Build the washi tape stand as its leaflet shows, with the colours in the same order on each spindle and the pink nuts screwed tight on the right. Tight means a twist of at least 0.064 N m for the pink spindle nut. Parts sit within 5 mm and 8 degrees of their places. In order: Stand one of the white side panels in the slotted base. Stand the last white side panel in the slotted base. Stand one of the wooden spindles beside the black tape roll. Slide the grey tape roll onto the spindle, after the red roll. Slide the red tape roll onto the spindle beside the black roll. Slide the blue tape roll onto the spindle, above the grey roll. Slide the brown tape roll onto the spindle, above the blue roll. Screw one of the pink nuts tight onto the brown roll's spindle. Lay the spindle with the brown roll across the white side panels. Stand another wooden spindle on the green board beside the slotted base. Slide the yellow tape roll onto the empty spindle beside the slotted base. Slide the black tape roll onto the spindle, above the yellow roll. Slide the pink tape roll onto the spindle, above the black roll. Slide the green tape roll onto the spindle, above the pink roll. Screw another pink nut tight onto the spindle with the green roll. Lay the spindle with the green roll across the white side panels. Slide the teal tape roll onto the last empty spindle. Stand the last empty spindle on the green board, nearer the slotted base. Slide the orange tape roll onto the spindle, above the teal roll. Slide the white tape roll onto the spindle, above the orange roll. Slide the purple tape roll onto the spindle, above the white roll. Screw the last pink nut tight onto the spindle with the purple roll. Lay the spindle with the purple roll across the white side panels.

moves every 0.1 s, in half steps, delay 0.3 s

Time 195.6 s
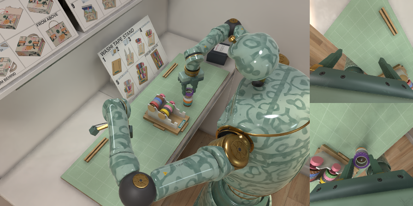C547 R543742489500600500593500537044e594684541 L470723396500600500495500600110e491664327

hold
hold
R502500500
hold
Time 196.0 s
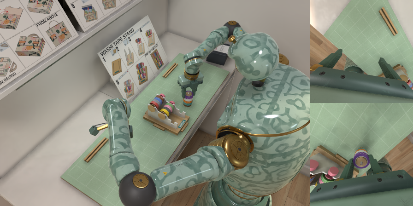C547 R543746489500600500593500537044e594686541 L470723396500600500495500600110e491664327

hold
R500500500500500500516
hold
hold
hold
